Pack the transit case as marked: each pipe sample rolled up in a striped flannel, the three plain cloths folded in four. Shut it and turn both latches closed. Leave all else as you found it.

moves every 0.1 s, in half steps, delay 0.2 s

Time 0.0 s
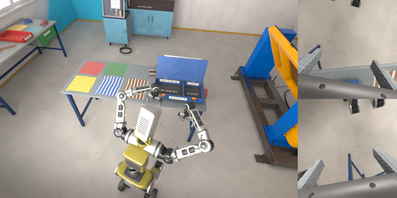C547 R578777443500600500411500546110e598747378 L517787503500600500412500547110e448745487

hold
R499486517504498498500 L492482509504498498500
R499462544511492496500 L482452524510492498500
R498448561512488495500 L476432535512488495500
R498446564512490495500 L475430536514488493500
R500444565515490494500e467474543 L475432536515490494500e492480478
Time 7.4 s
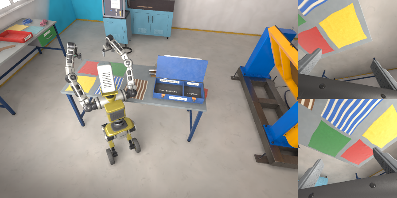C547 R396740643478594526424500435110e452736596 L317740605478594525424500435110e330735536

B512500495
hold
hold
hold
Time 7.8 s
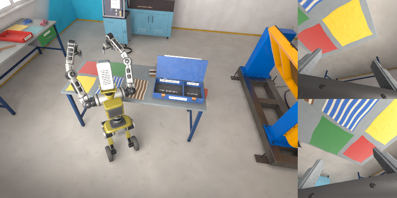C547 R395740649478594526423500436110e450736601 L316740612478594526423500436110e328735543

hold
R503502503500502500500
R518512507499514502500
R534522513499526502496
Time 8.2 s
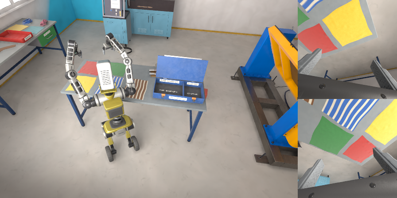C547 R396740648478594526423500436110e451736601 L316740611478594526423500436110e328735542

R544528516497532503500
R544528516497534503493
R544526516499532502500
R544528516499532502491
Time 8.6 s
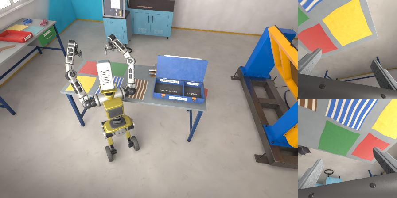C547 R404746652483594529410497456110e461736602 L316740612478594526423500436110e328735542

R544528516497532503500
R542526515496532502500
R542526515496532502500e529502496
R542528515499534502496e531504495
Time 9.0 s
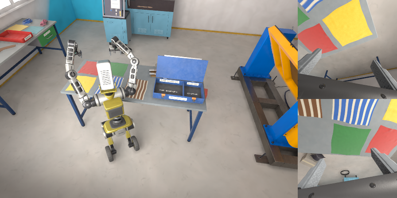C547 R414752655489594531402495479101e470738603 L316740612478594526423500436110e328735542

R542528515499534502500e528506498
R542528515497532503500e527508499
R542526515497532503500
R542526515499532502495
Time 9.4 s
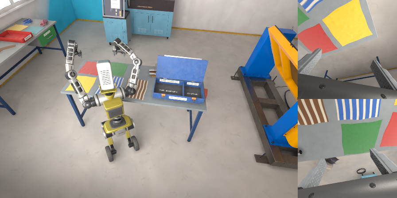C547 R423758659495595532400493505097e476739602 L316740612478594526423500436110e328735542

R542528515499532502500e525516508
R544528516497532503500e527520512
R544528516496532502500e523518509
R542528512497532500496e521518510
